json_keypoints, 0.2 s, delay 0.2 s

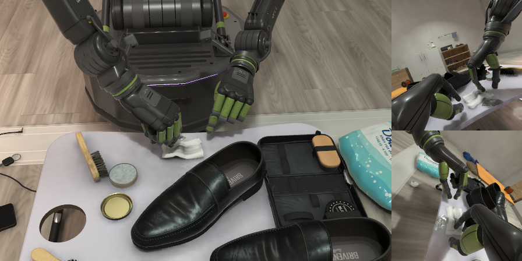R 519 -10 284, 1 0 -100, 34 94 0, 10, tips 15 29 124, 15 65 126, 6 44 75, -10 40 66, -21 39 60. L 498 93 296, 47 -44 -77, -83 8 -55, 0, tips 15 -37 125, 16 -56 126, 6 -44 75, -10 -40 66, -22 -39 60. Camera 1152 13 883, -74 5 -67, 7 100 0
{"right": {"points": [518.2, -9.4, 404.1, 513.8, -23.6, 284.1, 524.0, 4.4, 284.1], "thumb": [14.8, 29.4, 124.3], "index": [15.1, 64.6, 125.7], "middle": [6.5, 43.7, 74.6], "ring": [-9.7, 40.1, 66.3], "little": [-21.2, 39.0, 59.6]}, "left": {"points": [441.7, 146.4, 387.6, 489.5, 94.0, 290.3, 506.1, 92.4, 301.3], "thumb": [14.5, -36.9, 124.9], "index": [16.0, -56.2, 125.5], "middle": [6.3, -43.6, 74.8], "ring": [-10.5, -40.3, 66.0], "little": [-21.6, -39.0, 59.6]}}

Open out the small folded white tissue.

{"right": {"points": [520.1, 0.5, 405.3, 515.5, -15.9, 285.6, 525.7, 12.2, 285.1], "thumb": [14.8, 29.2, 124.3], "index": [14.4, 65.1, 124.9], "middle": [6.4, 43.5, 74.9], "ring": [-9.6, 40.2, 65.7], "little": [-20.5, 39.0, 59.3]}, "left": {"points": [441.7, 146.4, 387.5, 489.4, 94.2, 290.1, 506.2, 92.5, 301.3], "thumb": [14.4, -36.9, 124.9], "index": [16.0, -56.4, 125.8], "middle": [6.5, -43.6, 74.3], "ring": [-10.6, -40.4, 66.2], "little": [-21.2, -39.0, 59.4]}}
